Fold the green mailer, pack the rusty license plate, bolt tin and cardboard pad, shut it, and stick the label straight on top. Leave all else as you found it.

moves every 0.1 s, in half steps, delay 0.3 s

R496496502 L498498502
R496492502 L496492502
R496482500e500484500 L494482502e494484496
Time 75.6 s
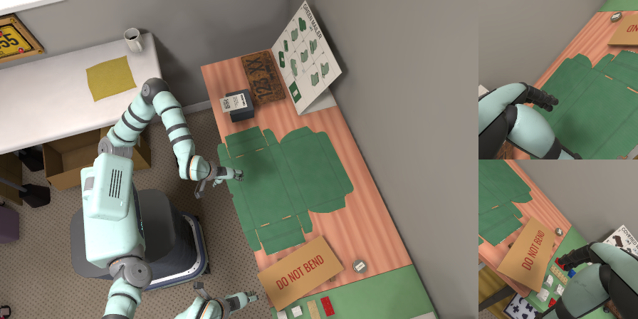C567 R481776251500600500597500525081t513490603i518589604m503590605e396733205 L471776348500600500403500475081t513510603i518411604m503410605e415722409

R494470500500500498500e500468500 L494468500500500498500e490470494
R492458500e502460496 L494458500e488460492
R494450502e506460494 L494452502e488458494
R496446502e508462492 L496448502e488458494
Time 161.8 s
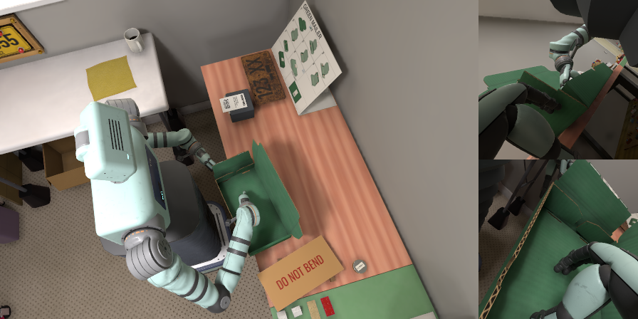C567 R484833340502600494490506599062t512503604i518574606m503581605e463789252 L453833380555566448453575545069t513502605i517423608m503417605e355798405

Ri499500500m499501502 L527464501501524502500m500506499
Ri498496501m499501503 L528470496502524501500t501491495i500506497
Ri498495501m499500503 L529478492500522500500t500503499i500498499m500499500
Ri498495501 L529484487500522500500t499509501i500499500m500504501
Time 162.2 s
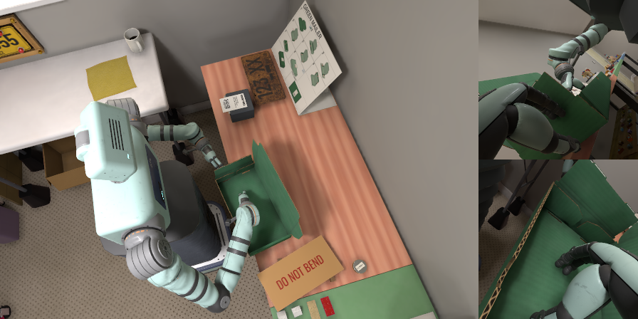C567 R484833340502600494490506599065t512503604i520581604m503580604e463789252 L458826380546568443457573553031t513477606i517437607m504429605e360798415

Ri498494501m500500503 L528490483500520500500t499518502i500492500m500501501
Rm500500504 L526498480499516502500t499520501i500489500m500495501
R505520491i498494501m501499504 L525504478496510499500i500487500m500491501
Ri499494500 L522508473494504498500t500502500i500493501m499497501
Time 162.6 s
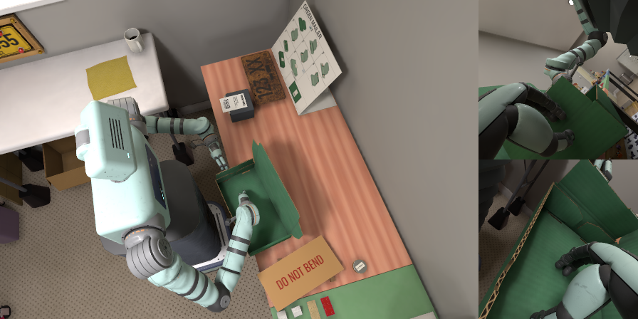C567 R484833340502600494489506599063t512503604i519579605m502578604e463789252 L463821378535568436467573560023t514472603i517440605m504434604e372798424

Ri499496500m501500503 L518510474501500502500t500502500i500490500m499495501
Ri500498500 L515508477511498505500i501493500
Ri501502500 L511508482522500510500i500498500m500495501
Ri501503500m500498503 L508508488530500513500i500502500m500496501
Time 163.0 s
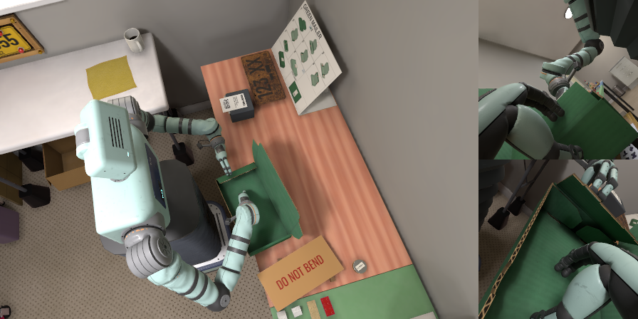C567 R484833341502600494489506599060t512503604i517573605m503577605e463789252 L467822374530566431473575560043t513489604i517432605m504433605e380800423

Rm500497503 L504504493521498508500m500498501
Ri500502500m500496503 L502500499m500500501
Lm500501500
Rm500496502 Li500502500m500502500
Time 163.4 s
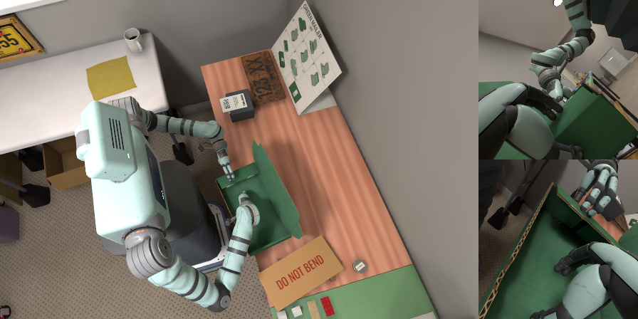C567 R484833340502600494490506599061t512503604i518574605m504579605e463789252 L469824371526577441469564570049t513490604i518429605m503428605e383799426

Rm500495502 Lm500503500
Lm500504500
Rm500494503 L505502497505500504500t500498500i500504500m500505500
L508506494516502509500i500503500
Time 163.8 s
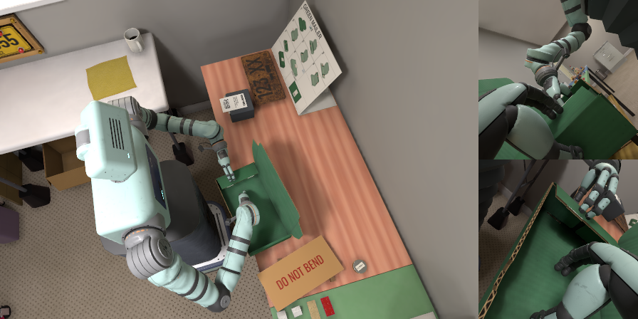C567 R484833340502600494490506599061t512503604i518576605m504578605e463789252 L469824371526579444467562572049t513490604i518430605m503427606e382798427

L510508493525502513500i500501500m500502499
Rm500493502 L510508493529500514500t500496500i500502500
L511506491530498513500t500494500i500503500m500501500
Rm500493502 L508508492530500513500t500493500i500505500m500502500
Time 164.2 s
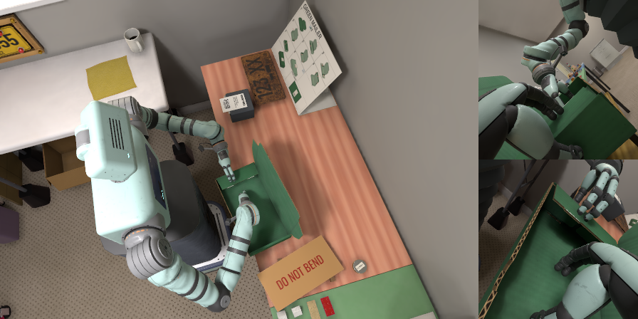C567 R484833340502600494490506599061t512503604i518576605m503578605e463789252 L469825370522584450466554577046t513489604i518432605m503430606e386797430

Rm500492502 L506510493530500513500m500503500
L506512493531500515500t500494500i500505500
L505514495531500515500t500494499m500502500
L503518497529500514500
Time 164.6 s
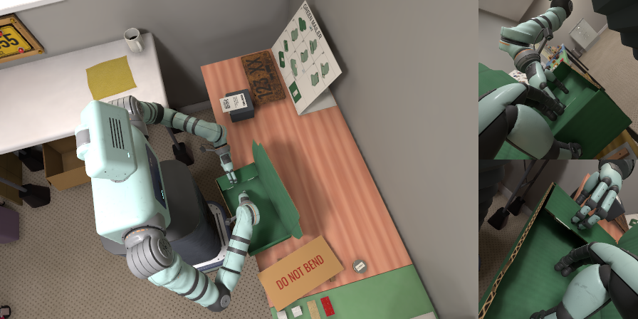C567 R484833341502600494489506599061t512503604i517575605m503577605e463789252 L470827370513595470461532586041t513486605i518434605m503431605e394795434

Rm501491502 L502518499528500512500
L502516501526500511500
L501512502520500510500t500496500i499505500m500503500
L499508504
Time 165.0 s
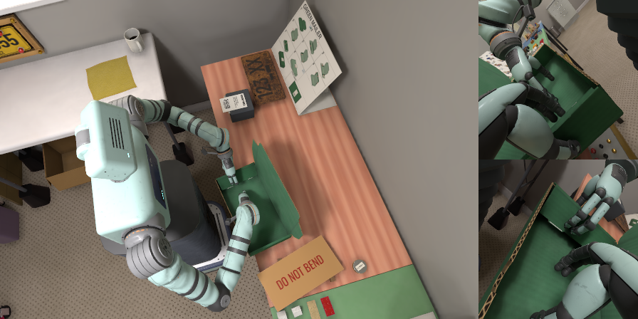C567 R484833341502600494489506599061t512503604i517575605m503577605e463789252 L470829370504599490459511590035t513483604i518437605m503433605e400793435

Ri500501500m500490502 L496506505500502500500t500496500m500503500
L496506507496502499500t500496499i500505499m500503499
L498504508496500499500t500496499i500505499m500503500
Rm500489502 L498502506496500499500i500506499
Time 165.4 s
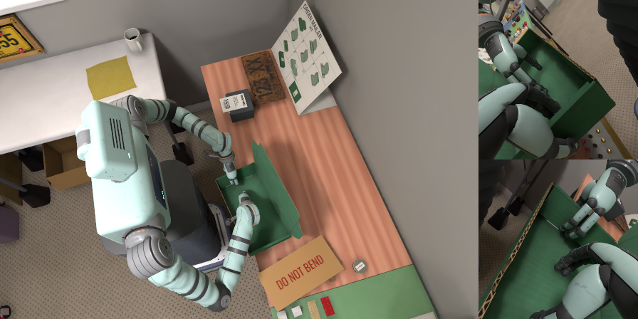C567 R484833341502600494489506599061t512503604i518575605m504577605e463789252 L470832371498600504458496591030t513479604i518438605m503435605e406793434

L499502504496500499500i500506499m500502500
hold
Rm500488502
R502498501500500500500 L502498501t500498500i500507499
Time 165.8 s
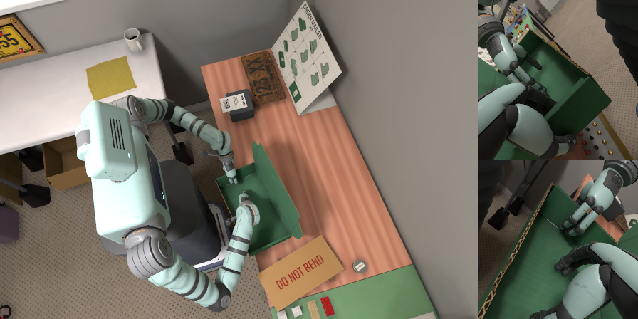C567 R484833341502600494489506599061t512503604i518576605m504578605e463789252 L470832372500600501459499591025t513475603i518438605m503437605e403793435

Lt500497500m500503500
Rm500495500 Lt500495499i500508499m500503499
Rm500504499 Lt500492498m500503499
Rm500505499 Lt500490497i499508498m500504499
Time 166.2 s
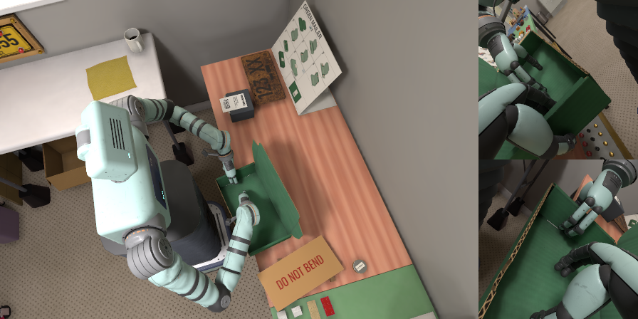C567 R484833341502600496489504599059t512503604i518576605m504572607e463789252 L470832372500600500458500591024t513475603i518439605m503438605e403793435

R499500498i500499500m499506499 Lt500490497i499509498
R499500498m499507499 L498500499t501489497i499510498
R498510493492500500500m499507499 L493500502495500496500t501487496i500510498m500504499
R499520487487500501500m500506500 L490502506489502495500t501486496i500511498
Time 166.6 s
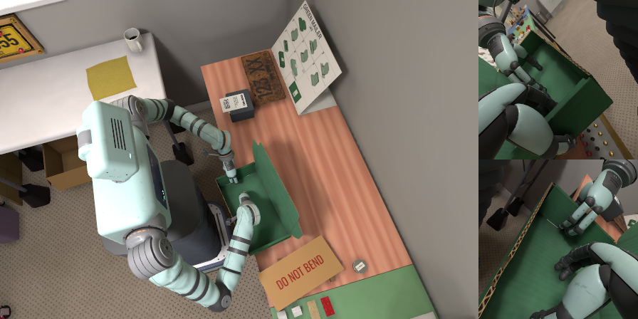C567 R484833341502600495489505599057t512503604i518576605m504570606e463789252 L470832372500600500459500591022t513475603i518441605m503440605e403793435

R499522487489500501500m500505500 L490502506481502493500t502485495i500512497m500505499
L493500504476500489500
Ri500495501 L495498505472500488500t503486495i500515496m500506498
R500522494490500499500i500494501m500502501 L495498505470500487500
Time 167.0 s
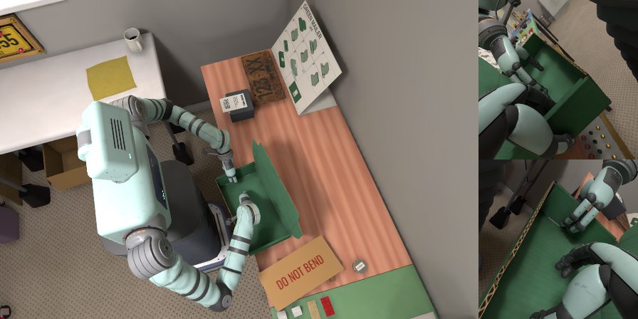C567 R484833340501600493489508599062t513503604i518579605m503575604e464788253 L469833373502600496459505591020t512473603i518441605m503440605e400793436

Ri500493501 L495498503472500488500t504484495i499517495m501508498
Rm501502502 L495498503474500489500
Ri500492501 L497498503483500493500t504482494i499518495m501508498
Ri500491501 Lt505482493i499518494m500508497
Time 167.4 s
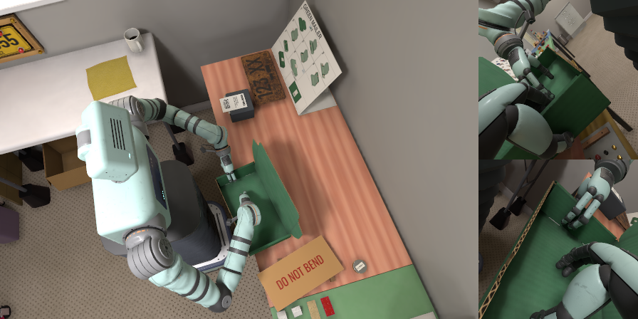C567 R485833340501600493489507599062t513503604i518579604m503576604e464788252 L469832373511596476460526588018t512472603i518441606m503440605e392793436

R498522491m501503502 Lt505482492i499520493m500509496
Ri500491502 L499498498498502499500t505481492m500510496
Ri500490502m501503503 Lt505480491i500521492
hold
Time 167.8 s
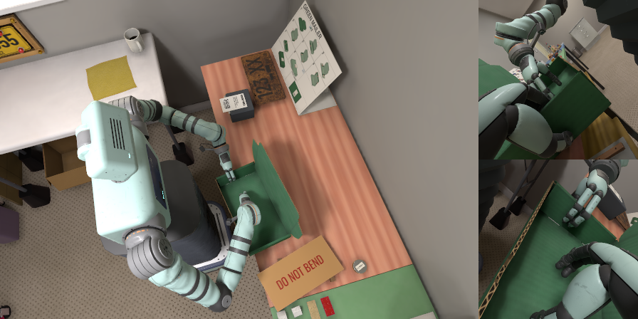C567 R485833340501600493490507599062t513503604i518579605m503575604e464788252 L469832374516592465462539584017t512470603i518441606m504440606e388794435

Ri500489501 Lt506478490i499522492m500510496
Rm501504502
L498496499496500499500t506477489i499523491m500511496
Ri500489500m501505502 L498496499495500496500
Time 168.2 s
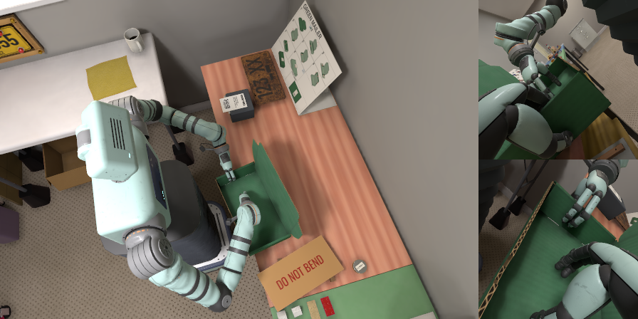C567 R485833340501600493490507599061t513503604i518577606m503575605e464788252 L469832373516592465462539584016t512470602i518442606m503441605e389794435

L498496499493500496500
Ri500488500 L498496499492500498500
Rm501506502 L498496499494500498500
L497496497
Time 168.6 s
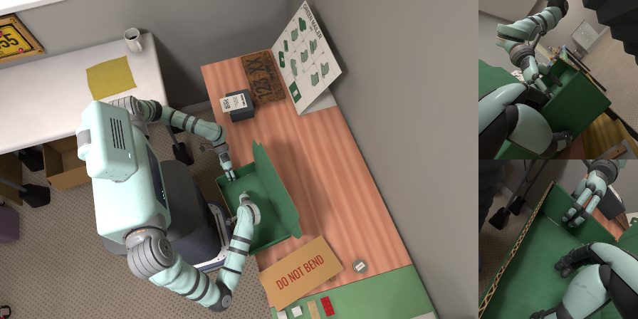C567 R485833340501600493490507599060t513503604i518576606m504574605e464788252 L469832374518591462463542583016t513470602i520442606m503441605e388794435

hold
Ri499492500
Rm501507502
Ri499494500
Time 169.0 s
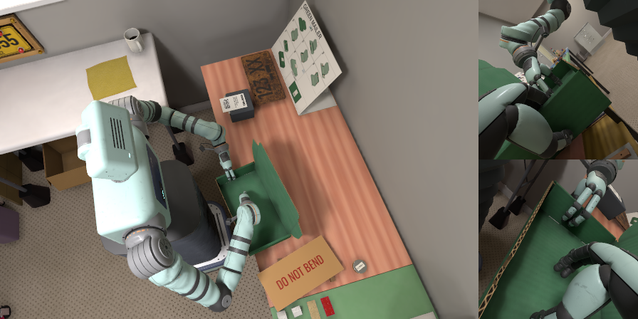C567 R485833340501600493490507599059t513503604i518573605m504575605e464788252 L469832374518590460463544582013t513469602i520445605m503444605e387794435

Ri499496500
hold
Ri500497500m501507502 L499496496503502503500t504487495i498510496m500504498
Ri500498500 L500496492515502506500t500499500i500501500m500501500
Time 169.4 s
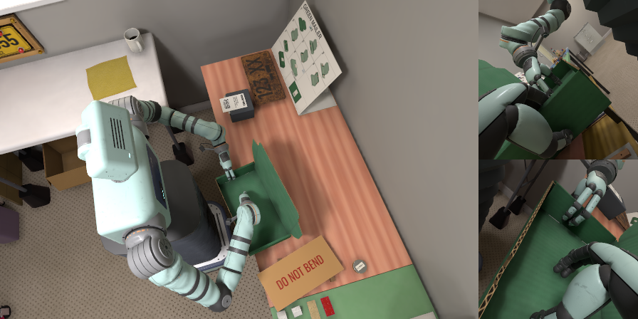C567 R484833340501600493490507599058t513503604i518571605m503575605e464788252 L469832374518590460463544582011t513469602i520446605m503445604e387794435

Ri500499501m501507502 L501496490524500511500t500501500i500499500m500499500
Ri500500501 L501498488525500513500t500501500i501498500m500498500e529496506
L503500488526500511500t501501499i501497500m500497500
Ri500501500m501507502 L505500489528500512500t501501500i500497500m500497500
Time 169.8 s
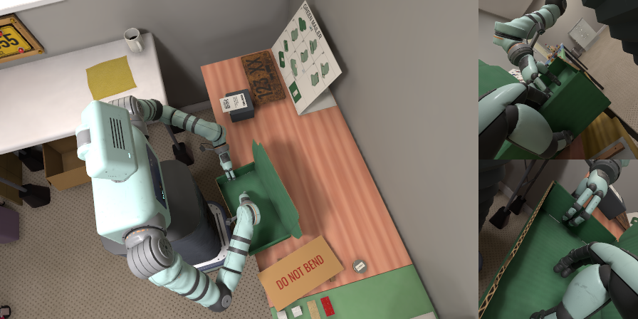C567 R484833340502600493490507599058t513503604i518572605m503575605e464788252 L469832373514594470461533586014t512471603i520445605m503444604e390793437

Ri500501500 L505500491527500514500i500498500m500497500
Ri500501500 L504500493526500511500t502498499
Ri500502500 L504500495522500510500
Lt502496499
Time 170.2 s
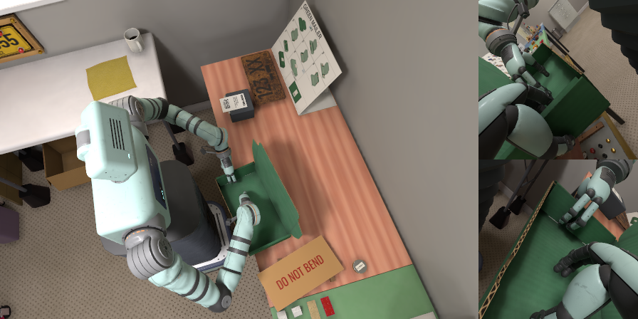C567 R484833340501600493490507599059t513503604i517573606m503576605e464788252 L469833372506599488459514590022t512476603i520441605m503441604e396793437

Ri500503500
Lt502495499i500501500m500501500
Ri500503500m501505502 Lt501503501i497499500m500503501
Ri500504500 Lt501504501
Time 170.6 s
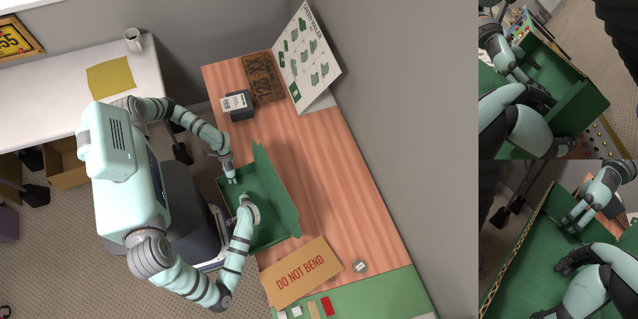C567 R485833340502600493490507599060t513503604i518573605m503577605e464788252 L469833372500600500459500591025t512477603i520440605m503439604e403792437

Lt501499501i498503500m500499501
Ri500504500m501504502 L502500501t501485497i499511498m501503499
Ri500505500 Lt502474491i499518495m501507497
Lt503471488i499519493m500509496
Lt503471487i500516494m500509497
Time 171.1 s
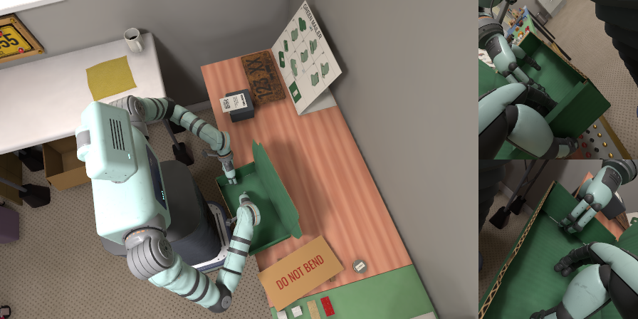C567 R485833339502600493490507599060t513503604i518574605m503577605e464788252 L469833371500600500459500591026t513479604i518440605m503440605e404792437

Rm501503502 L502498499i500516494
Ri501507499 Lm500505499
Rm502503502 L503498497i499514495
Ri501508499
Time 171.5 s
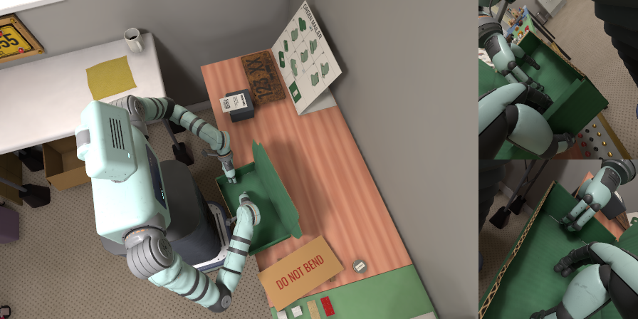C567 R484833340502600493490507599059t513503604i517573606m503576605e464788252 L469833372500600500459500591013t513473603i518448604m504447603e403792437

L503498497
Ri500508500 L502498499495500496500
Rm501503503 L500498500483500493500
L499496502476500489500
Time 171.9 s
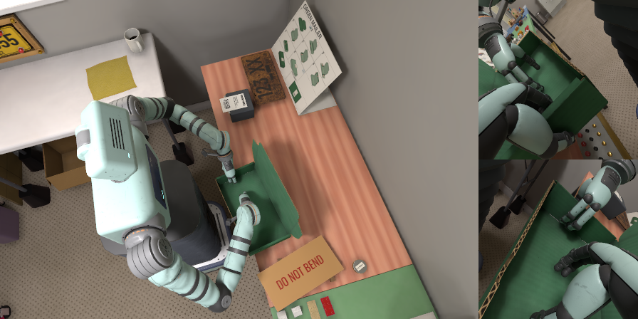C567 R485833340502600493490508599060t513503604i518575605m504576605e464788252 L469833372500600500459500591011t513472603i518449604m503448603e403792437

Ri500507499 L499496502472500488500
L499494502472500488500
L499494502472500488500e464506494
Ri500503499 L499494502472500488500t503475489i499517493m501508498
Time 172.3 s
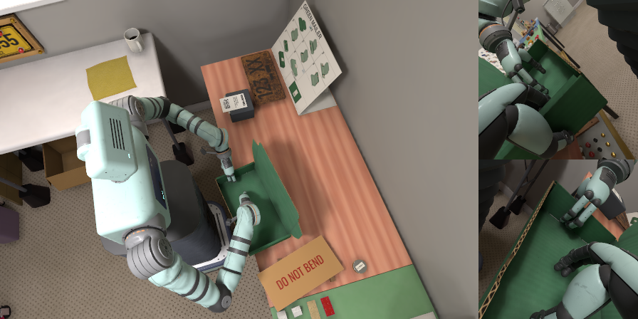C567 R485833340502600493490507599060t513503604i518575606m503577605e464788252 L468833373506599487459514590010t513471602i518449604m503448603e398792438

Ri500501500m501504503 L500492500473500486500
Ri500499500 L502492499477500487500i499516493
Ri500495500 L502492499t503476488
Ri500494500 Lt503475488
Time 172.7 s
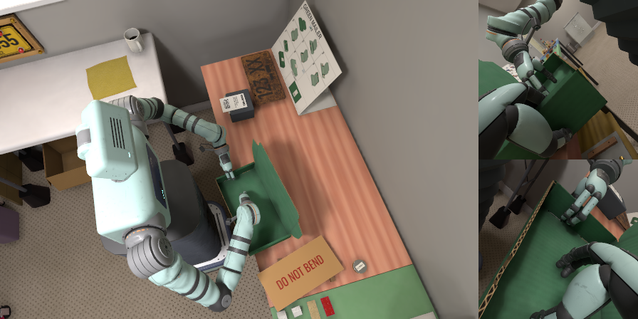C567 R485833340502600493490508599063t513503604i518582605m504575605e464788252 L468833374514593467461536585004t513467602i517451604m504450603e390793437

Ri500494500m501504503 L502494499496500499500t503474487
Ri500495501
hold
hold
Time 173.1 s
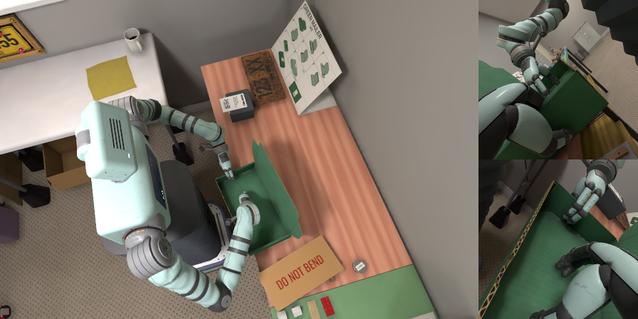C567 R484833340502600493490507599061t512503604i518577605m503576605e464788252 L468833374518591462463542583005t512469603i515451603m504451604e387793436

R503498490
R506474493489498501500
R506458523494492500500i499500500m501502502 Lm500506497
R504450553496484501500i500501500m501501501
R503446569498480501500i500502500m499497499 L498496499t503477489m500507496
R502446575500480500500m499496498e547480578 L498496499500500500500
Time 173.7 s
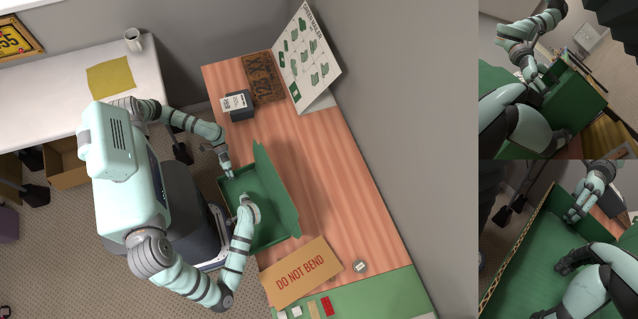C567 R485829340502599490489510599061t512503604i518574605m504579607e468786254 L469832373518590461463543582004t512467602i515451604m504450604e388793436

R498456572500482500500m499497498e535484576 L499498498509500505500
R494468567500484500500 L499498496521502508500
R485488560m500500499 L500498494526502510500
R481506553 L500498494526500511500
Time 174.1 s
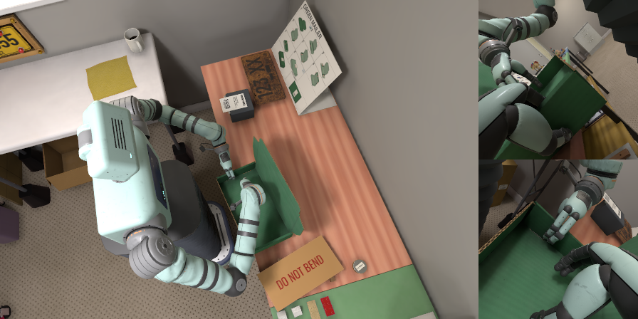C567 R487820353503599489476512596061t512503604i518575605m504577607e477782266 L469832373517590461463543582004t512467602i515451604m504450604e388793436

R486516529 L500498494526500511500
R492520506 L500498494526500511500
R496522499 L500498492528500512500
R499528496 L502498492528500512500
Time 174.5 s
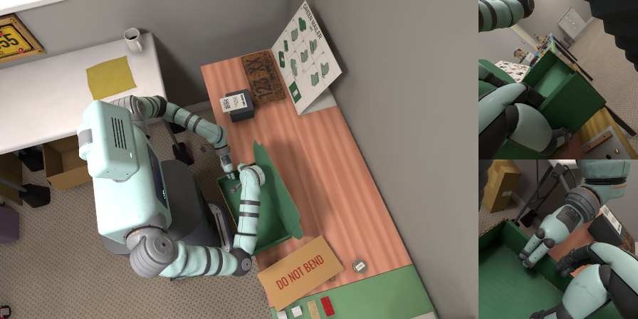C567 R484817367503599488469512594060t512503604i518576605m504576606e480781280 L469833373510597478461524589004t512467603i515451604m504450603e394791439

R500528494 L502500494526500511500
Ri501503500 L502500494524500511500e539500486
L502500494524500511500
Ri501504500 L502500494524500511500
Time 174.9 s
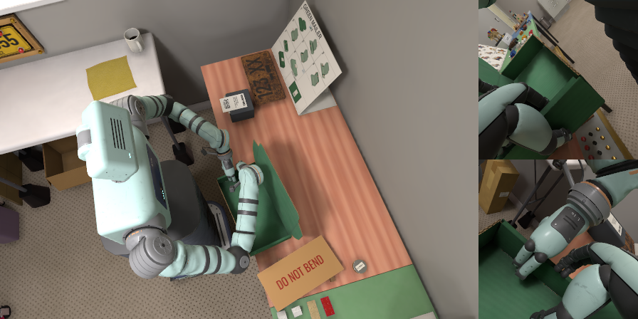C567 R483820369503600491469509595058t512503604i517573605m504574605e478782281 L469833373501600498459502591004t512468603i515452603m504451603e403790439

Ri501505501m500502500 L501500496514500508500t504475487i502514494m500506497
hold
Ri502505501m500503500 Li501512495
Ri502506501
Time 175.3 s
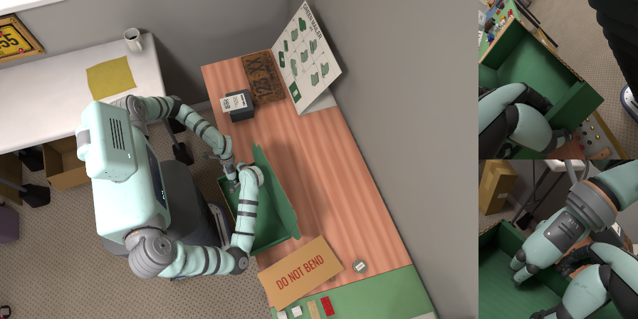C567 R483820369502600492469508595058t512503604i517573604m504574605e478783280 L469833373493598517459482590004t512468603i515452603m504452602e412789436

R500520494m499502501 L498500499498502499500t503474486i499511496
R505498489m499502501 L499498502489502495500
R512476480493502496500t500505501i501499501m500498501 L501498502479502492500
R521466464501516496500i500497500m500495500e505494462 L501498502476502491500
